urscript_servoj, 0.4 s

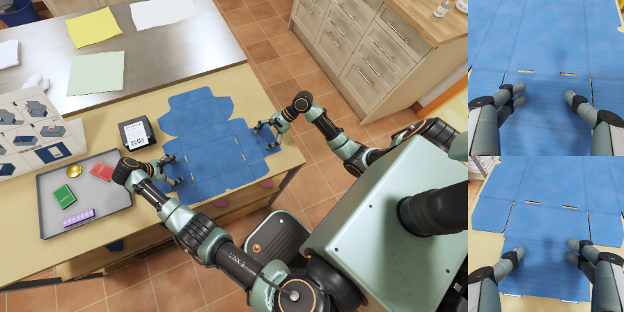R joints 3 12 109 46 -94 23, 466 -155 903, 20 56 -80, 97 -23 9, 65, tips 0 -42 145, 12 40 146, -12 40 146. L joints 47 10 43 41 -101 -24, 607 205 902, -11 -57 -81, -94 31 -9, 60, tips 0 37 144, 12 -40 146, -12 -40 146. Torso joints 761. Base. Camera 223 277 1780, 28 -30 -91, -69 -72 2
servoj([0.0545, 0.2127, 1.9051, 0.8112, -1.6418, 0.4099]) # right
rq_move(124) # right
set_thumb([0.000, -0.042, 0.145]) # right
set_index([0.012, 0.040, 0.146]) # right
set_middle([-0.012, 0.040, 0.146]) # right
servoj([0.8228, 0.1758, 0.7542, 0.7176, -1.7687, -0.4123]) # left
rq_move(133) # left
set_thumb([0.000, 0.037, 0.144]) # left
set_index([0.012, -0.040, 0.146]) # left
set_middle([-0.012, -0.040, 0.146]) # left
set_torso([0.761])
set_base([0.000, 0.000, 0.0000])

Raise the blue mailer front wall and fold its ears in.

servoj([0.2095, 0.3230, 1.6663, 0.9456, -1.6903, 0.1839]) # right
rq_move(126) # right
set_thumb([0.000, -0.041, 0.146]) # right
set_index([0.012, 0.038, 0.146]) # right
set_middle([-0.012, 0.038, 0.146]) # right
servoj([0.5202, 0.1608, 1.2427, 0.7791, -1.7608, -0.0872]) # left
rq_move(120) # left
set_thumb([0.000, 0.045, 0.146]) # left
set_torso([0.759])
set_base([0.000, 0.000, -0.0006])
